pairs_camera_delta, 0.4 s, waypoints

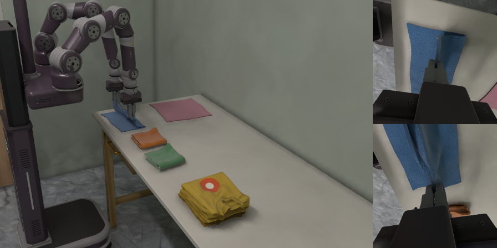R -275 -44 1965, -2 91 42, 87 -19 46, 7. L -376 -117 2099, -3 91 42, 87 -18 46, 3. Base. Camera 1648, 3 -91 -42

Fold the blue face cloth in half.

R: position x=-16 y=+26 z=+1 rotation rx=+0.2 ry=+0.4 rz=+0.1 grip=+1 | L: position x=-21 y=+31 z=+3 rotation rx=-0.2 ry=-0.1 rz=+0.4 grip=-2 | base forward=+0 left=+0 turn_left=+0.0
